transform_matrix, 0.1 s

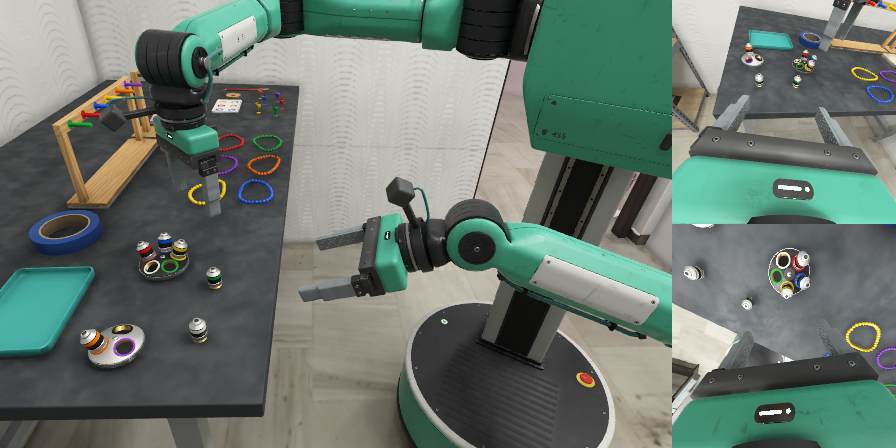R 528 -559 129, 0 0 -100, -27 -96 0, 95. L 549 -312 107, 32 -86 -40, -94 -35 0, 98. Camera 924 -87 471, -73 -39 -56, -50 87 4
right matrix: 0.963 -0.268 0.002 0.528 -0.268 -0.963 -0.003 -0.559 0.003 0.002 -1.000 0.129; gripper: 0.095
left matrix: 0.143 -0.937 0.318 0.549 -0.375 -0.349 -0.859 -0.312 0.916 0.004 -0.401 0.107; gripper: 0.098

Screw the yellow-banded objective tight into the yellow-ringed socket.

done
